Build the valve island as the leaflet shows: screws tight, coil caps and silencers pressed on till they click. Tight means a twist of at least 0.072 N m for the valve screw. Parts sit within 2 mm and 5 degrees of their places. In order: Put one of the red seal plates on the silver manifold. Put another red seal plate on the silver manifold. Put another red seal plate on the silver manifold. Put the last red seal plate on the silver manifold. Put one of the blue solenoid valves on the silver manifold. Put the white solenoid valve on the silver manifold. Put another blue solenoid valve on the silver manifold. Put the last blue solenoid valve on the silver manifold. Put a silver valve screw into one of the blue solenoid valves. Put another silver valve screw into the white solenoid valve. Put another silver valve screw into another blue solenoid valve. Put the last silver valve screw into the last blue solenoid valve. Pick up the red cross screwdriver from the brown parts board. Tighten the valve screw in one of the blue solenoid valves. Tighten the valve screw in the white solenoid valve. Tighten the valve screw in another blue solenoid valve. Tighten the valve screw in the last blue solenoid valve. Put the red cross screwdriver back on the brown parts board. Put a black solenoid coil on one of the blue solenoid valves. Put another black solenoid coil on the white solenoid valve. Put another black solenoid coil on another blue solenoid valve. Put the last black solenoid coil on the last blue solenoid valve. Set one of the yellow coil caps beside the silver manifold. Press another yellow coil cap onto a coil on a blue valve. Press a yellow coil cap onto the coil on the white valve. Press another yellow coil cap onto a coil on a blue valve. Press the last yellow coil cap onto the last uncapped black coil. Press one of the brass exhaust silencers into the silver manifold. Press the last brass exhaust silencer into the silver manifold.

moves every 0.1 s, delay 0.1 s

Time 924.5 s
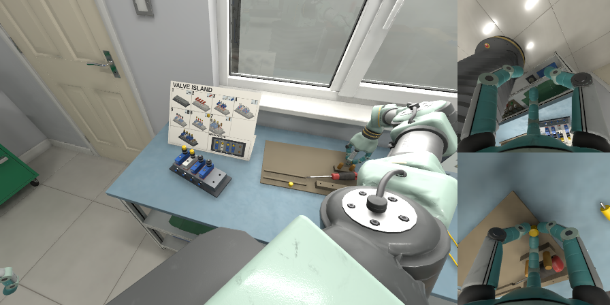C546 R636651384499600500517500401015t500485647i514508647m486509647e607561327 L386609257500600499407500536042t500528646i525486647m475485647e363556191 E462546

Rt500504498i496498498m505496497
Rt500508497i493496496m510494495
Rt500509496i493496495
R499496498t500507497i494496496
R497485498
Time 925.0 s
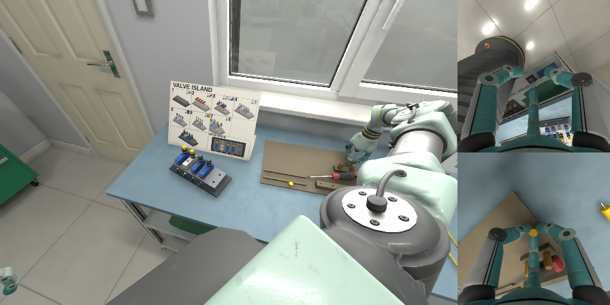C546 R636651384499600500517500401012t500486647i512507647m487508647e607561328 L386609257500600499407500536042t500528646i525486647m475485647e363556191 E462546

R491474498
R474471496
R454476495
R440481495e515491481
R435484495e508495489
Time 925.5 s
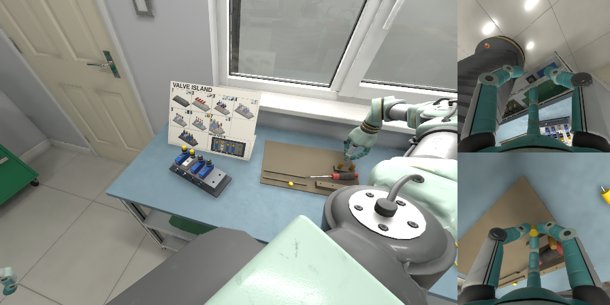C546 R628643383499600500516500401012t500486647i512506646m487508647e614555320 L386609257500600499407500536042t500528646i525486647m475485647e363556191 E462546

R434486495e504498496
R434486494e500499501
R434487494m508493495e496501506
R434486494
R434487494
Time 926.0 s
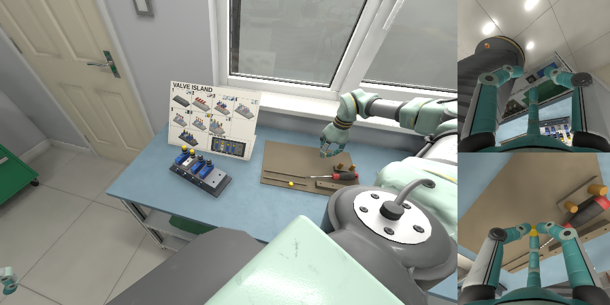C546 R601637381500600501517501401012t500486647i512506646m487508647e616553316 L386609257500600499407500536042t500528646i525486647m475485647e363556191 E462546

R434486494
R434487494
R434487494
R434488494
R434488494
